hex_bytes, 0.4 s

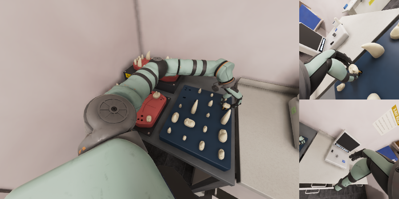R 434 -22 -19, 0 100 0, 85 0 52, 81, tips 13 -10 103, 18 89 104, 3 90 105. L 382 429 360, 0 100 0, -88 0 48, 28, tips 12 -17 105, 20 -58 105, 5 -58 105. Base. Head 58 44. Camera 468, -4 71 70, 100 6 0

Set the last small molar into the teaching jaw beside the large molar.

7FC7FF80080080080000080080080080080080080080080086C9C55DE8047F4A91D828037DB7EB7FE8257F48008267F2800800800800800
